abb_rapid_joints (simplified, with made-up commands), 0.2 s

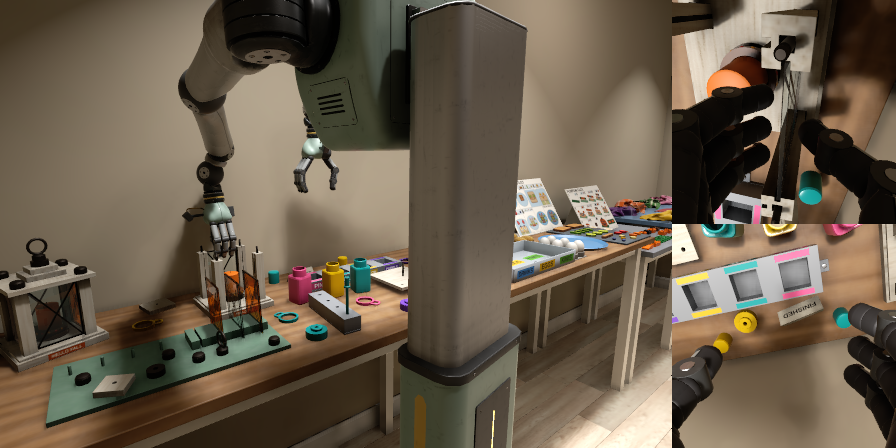R joints 112 38 -117 110 -72 12 86, 505 -197 328, 0 0 -100, 27 96 0, 84, tips 0 -51 145, 23 49 147, 0 51 147, -23 49 147. L joints 85 -4 -131 40 -64 34 -44, 623 81 147, -15 0 -99, 98 -8 -15, 17, tips 0 19 144, 23 -16 146, 0 -16 146, -23 -16 146. Torso joints 923. Base. Camera -416 543 426, 74 -65 -18, -66 -75 -2
T_ROB_R: MoveAbsJ [112.5,37.6,-116.7,109.7,-72.1,12.4,85.9], v10, fine, tool0;
T_ROB_R: g_MoveTo 84.3;
T_ROB_R: Set_thumb [0.0,-51.3,145.0];
T_ROB_R: Set_index [23.0,49.2,147.1];
T_ROB_R: Set_middle [0.0,50.7,147.2];
T_ROB_R: Set_ring [-23.0,49.4,146.9];
T_ROB_L: MoveAbsJ [85.4,-4.2,-131.4,39.7,-63.7,33.7,-44.4], v10, fine, tool0;
T_ROB_L: g_MoveTo 17.1;
T_ROB_L: Set_thumb [0.0,18.8,144.0];
T_ROB_L: Set_index [23.0,-15.7,146.0];
T_ROB_L: Set_middle [0.0,-16.0,146.2];
T_ROB_L: Set_ring [-23.0,-16.0,146.4];
Set_torso [922.6];
Set_base [0.0,0.0,0.0];

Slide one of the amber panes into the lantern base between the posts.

T_ROB_R: g_MoveTo 84.4;
T_ROB_R: Set_thumb [0.0,-51.7,145.0];
T_ROB_R: Set_index [23.0,49.0,147.1];
T_ROB_R: Set_ring [-23.0,49.2,146.8];
T_ROB_L: MoveAbsJ [85.5,-4.3,-131.5,39.5,-63.7,33.8,-44.4], v10, fine, tool0;
T_ROB_L: g_MoveTo 18.9;
T_ROB_L: Set_thumb [0.0,20.1,144.9];
T_ROB_L: Set_index [23.0,-16.9,146.0];
T_ROB_L: Set_middle [0.0,-16.9,146.2];
T_ROB_L: Set_ring [-23.0,-17.3,146.4];
Set_base [0.2,0.2,0.0];
